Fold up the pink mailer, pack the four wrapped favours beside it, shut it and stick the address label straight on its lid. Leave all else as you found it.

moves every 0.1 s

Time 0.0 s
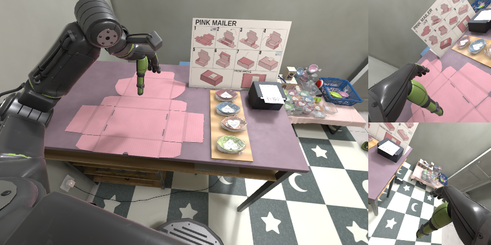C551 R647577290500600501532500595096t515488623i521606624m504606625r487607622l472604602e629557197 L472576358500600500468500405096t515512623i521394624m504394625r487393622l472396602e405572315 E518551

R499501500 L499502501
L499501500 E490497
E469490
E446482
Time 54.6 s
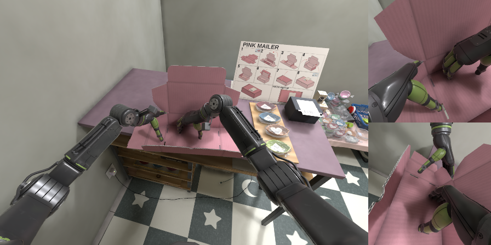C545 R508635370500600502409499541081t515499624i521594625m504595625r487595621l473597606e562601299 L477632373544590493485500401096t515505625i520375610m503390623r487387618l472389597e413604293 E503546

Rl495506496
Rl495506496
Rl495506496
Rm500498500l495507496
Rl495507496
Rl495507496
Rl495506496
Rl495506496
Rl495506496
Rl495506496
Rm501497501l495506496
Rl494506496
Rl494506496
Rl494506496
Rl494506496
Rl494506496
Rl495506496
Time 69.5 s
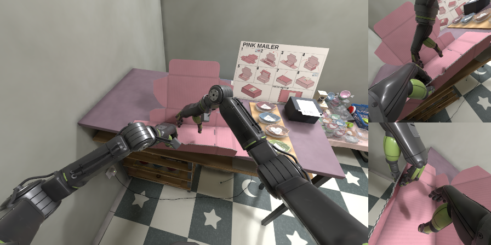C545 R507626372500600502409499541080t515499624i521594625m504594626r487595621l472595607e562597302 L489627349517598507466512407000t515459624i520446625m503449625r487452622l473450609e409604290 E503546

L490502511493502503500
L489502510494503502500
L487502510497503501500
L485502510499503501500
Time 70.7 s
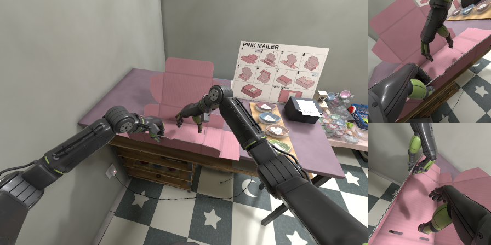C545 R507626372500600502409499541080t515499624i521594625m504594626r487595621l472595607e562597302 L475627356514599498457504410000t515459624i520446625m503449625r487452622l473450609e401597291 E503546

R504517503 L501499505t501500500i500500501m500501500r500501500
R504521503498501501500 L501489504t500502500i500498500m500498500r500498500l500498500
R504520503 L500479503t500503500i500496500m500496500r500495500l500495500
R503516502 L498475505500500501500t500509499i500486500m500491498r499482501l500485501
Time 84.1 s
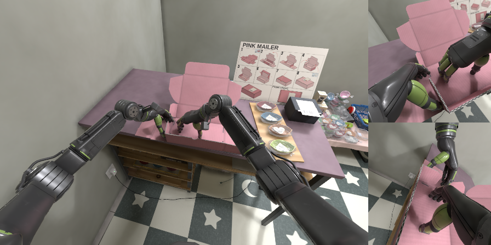C545 R508635372500600502410499543080t513499624i521594625m503594625r487595621l472595607e562600301 L481632377542590488473500404084t518502625i521403625m504403626r488402621l472403606e415599300 E503546

Rt503500500
Rt504500500
Ri500501500 Lt500499500
Rt504500500
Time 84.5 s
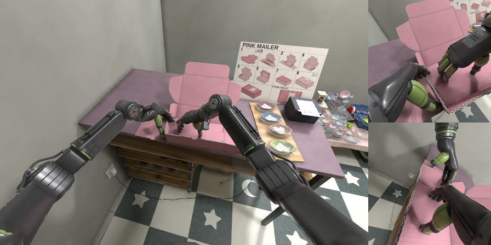C545 R508635372499600502409499542080t513499624i521594625m503594625r487595621l472595607e561600301 L481633378542590488473500404084t515503625i521403625m504403626r488402621l472403606e415599300 E503546

Rt505500500i499501500
Lt500500499
Rt505500501m502503501
Rt506501501
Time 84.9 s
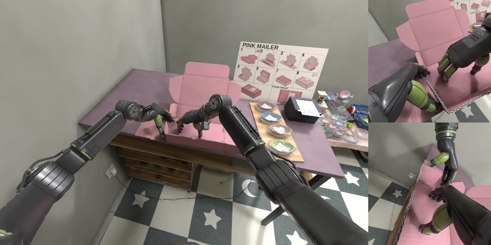C545 R508635372499600502409499542081t513499624i521594625m504594625r487595621l472595607e561600301 L481633378542590488473500404084t515503624i521403625m504403626r488402621l472403606e415599300 E503546

hold
Rm501503502 Lt501499501
Rt506501501
hold
hold
Rt506501500
Rt507501500i501499500
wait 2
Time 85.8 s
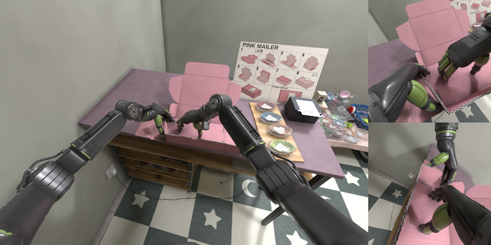C545 R508635372499600502409498542080t514499624i521594625m504594625r487595621l472595607e561600301 L481633378542590488473500404085t515503624i521403625m504403626r488402621l472403606e415599300 E503546

R504505500t507499501i500502500m501505501r500502500l500502499 L491501500t501497501i500502500m500502500r500503500l500503501
R506491501t508486498i500512498m501519499r500511500l500511494 L483497497t501488500i500512500m500511500r500512500l500512503
R511477505t500478493i500525490m502530490r500524492l499521486 L483485497t500489500m500511500r500512500l500512502
R517468509499499500500t495473488i500532482m500528484r500530485l497525480 L490473498t500491500i500511500m500512500r500512500l500511500
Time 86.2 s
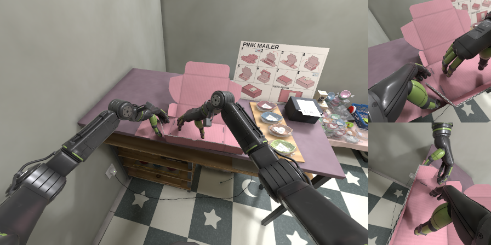C545 R511630371500600500409500542096t521487623i521607623m505613623r487607620l472607600e564598300 L476629375542590488473500404066t515493625i521413626m504412626r488412622l473415610e410598297 E503546

R527468510499497500500t495477484m499515487 L494465500t500491500i500511500m500512500r500512500
R535469511t497487489m499507491l498509490 L498464500t500491500i500512500m500512500r500512500l500508499
R536472510t498495494m499503496r500505495 L506473494502501503500t500492500i500507500m500506500r500505500l500505500
R530475506500502500500t499498497r500503497 L516484487506502505500t500492500i500505500m500506500r500505500
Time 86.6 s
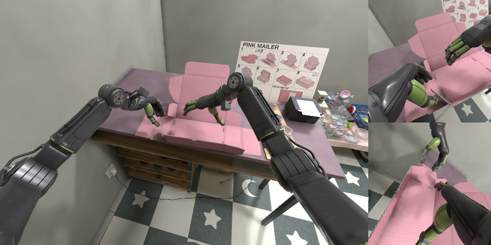C545 R524616374500600500408500540096t516465608i521630607m504630609r487629606l469625584e570592304 L475615373541591490473501404043t515484625i521426626m504425626r488425622l473425609e407593299 E503546

R519482495500510500500 L524493480508502506500t501486497i500509498m500505498l500501500
R508489484500518500500 L529499475510503507500t500497500i500502500m500503500
R502493478499523500500 L532501473511504508500t500489498i500506499m500504499
R501494478500524500500 L532501474510504508500t499504501i500497501m500499501
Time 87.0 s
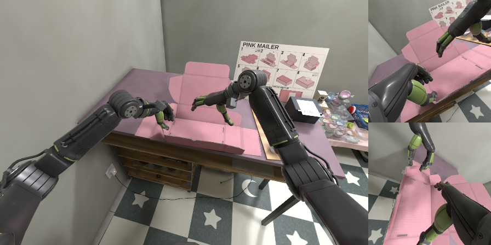C545 R529609367500600500420500560096t515464606i521630607m504631608r487631604l469625583e577597299 L486612363530595502468512406029t516474624i521431625m504430625r488428622l473426609e408596297 E503546

R500495478500524501500 L532502474510503508500
R500495480499522501500 L529502477510503508500
R500497489499514500500 L518501486t500502500
R500500498
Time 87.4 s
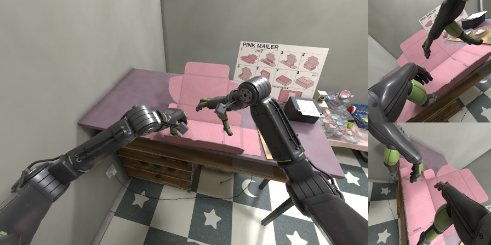C545 R529607359500600500442500581096t515464606i521630607m504631608r487631604l469625583e579603293 L497612353521597514463521410034t515478624i521429626m504428626r488428622l473426609e413599298 E503546

L501503502
L500503503500500500500
hold
hold
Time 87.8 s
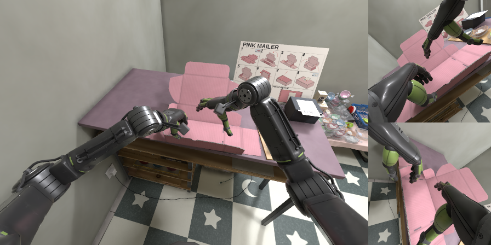C545 R529607359500600500442500582096t515464606i521630607m504631608r487631604l469625583e580602293 L497613353521597514463521410034t515477624i521429626m504428626r488428622l473426609e413599298 E503546

hold
hold
L501501501
R499501502
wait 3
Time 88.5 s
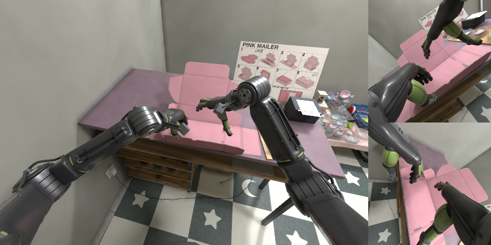C545 R529607359500600500442500581096t515464606i521630607m504631608r487631604l469625583e579602293 L498612353521597514463521410034t515477624i521429626m504428626r488428622l473426609e413599298 E503546

L500512503501501500500t500496499i500503499m500502499r500504500l500504500
L500522505502501499500t502483496i500510498m500505498
L500526505502501499500t501494499i500503499m500502499
L501525505502501499500t502483495i500509498m500505499e492507488
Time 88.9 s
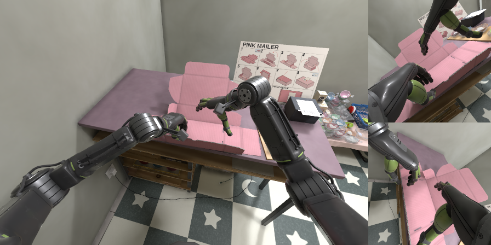C545 R529607359500600500442500581096t515464606i521630607m504631608r487631604l469625583e579602293 L498619354522596516462523411018t516467622i521435624m504432624r488432622l473430609e412602295 E503546

L501525505502501499500t499501501i500500501m500500501
L501523505502501499500t501489497i500507499m500504500r500503500l500503500
L501516503t499512503i500495501m500499501r499500500l500501500
L501507502501500500500t499511503i500495501r500499500l500499500
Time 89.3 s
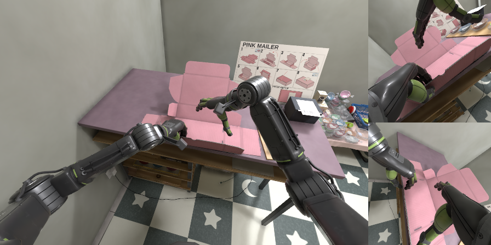C545 R529607359500600500442500581096t515464606i521630607m504631608r487631604l469625583e579602293 L498627355523596518461526412010t516462621i521439624m504434625r488434622l473432609e412604292 E503546

hold
Ll500499500
Lt500496500i500504500m500505500r500505500l500505500
L500502502t500495500l500505500
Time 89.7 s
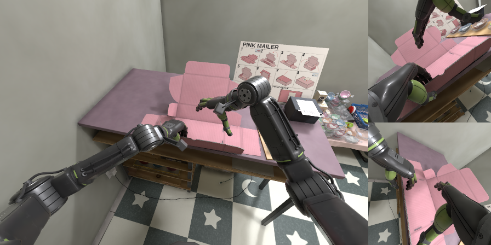C545 R529607359500600500442500581096t515464606i521630607m504631608r487631604l469625583e579602293 L498628355523595519461527412023t515472624i521434625m504434625r488433622l472431609e412604292 E503546

Lt500495500i500505500m500505500r500505500l500505500
Lt500496500i500504500m500505500r500505500l500505500
Lt500496500i500504500m500505500r500505500l500505500
Lt500496500i500505500m500505500r500505500l500505500
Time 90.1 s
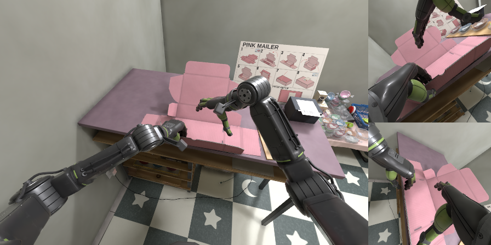C545 R529607359500600500442500581096t515464606i521630607m504631608r487631604l469625583e579602293 L498628355523595519461527412010t515466624i521440625m504441625r488440622l472438609e412604292 E503546

Lt500496500i500505500m500505500r500505500l500505500
Lt500496500i500505500m500505500r500505500l500505500
Lt500496500i500505500m500505500r500505500l500505500
Lt500496500i500505500m500504500r500504500l500504500
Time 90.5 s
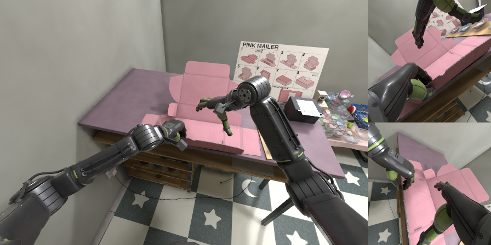C545 R529607359500600500442500581096t515464606i521630607m504631608r487631604l469625583e579602293 L498628355523595519461527412001t515462625i521445626m504447625r488446622l472444609e412604292 E503546

Lt500495498i500503498m500501499r500505500l500505500
Lt501484494i500508496m501503498
Lt503475488i499513494m501505497
Lt503474488i499515494m501506497
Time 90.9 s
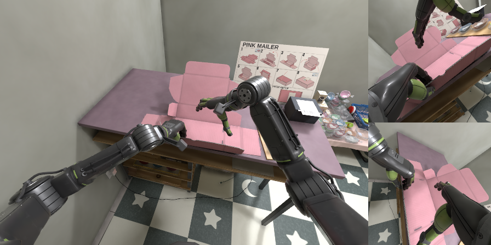C545 R529607359500600500442500581096t515464606i521630607m504631608r487631604l469625583e579602293 L498628355523595519461527412000t516460624i521446625m504448625r488451622l472449609e412604292 E503546

Li499516493m500507496r501505498l501501500
hold
hold
Lm501506497
hold
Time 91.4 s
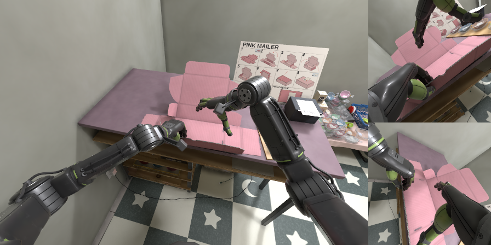C545 R529607359500600500442500581096t515464606i521630607m504631608r487631604l469625583e579602293 L498628355523595519461527412000t517460624i523446625m504449624r488452622l473450609e412604292 E503546

hold
hold
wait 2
L502502501
hold
